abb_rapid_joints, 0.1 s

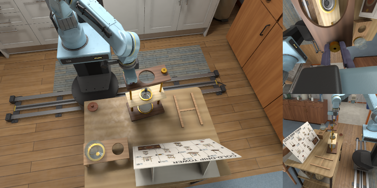R joints -16 33 26 85 -37 77 -72, 523 297 1067, 0 0 -100, 100 9 0, 23. Torso joints 529. Base. Camera 1002 275 1742, -49 8 -87, 15 99 0
MoveAbsJ [-16.3,33.1,25.5,85.1,-36.5,77.0,-72.5], vmax, fine, tool0;
g_MoveTo 23.3;
Set_torso [529.3];
Set_base [0.0,0.0,0.0];

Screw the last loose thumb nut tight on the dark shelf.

MoveAbsJ [-20.8,32.7,19.3,84.3,-33.3,77.0,-48.3], vmax, fine, tool0;
g_MoveTo 15.3;
Set_base [0.0,0.1,0.0];
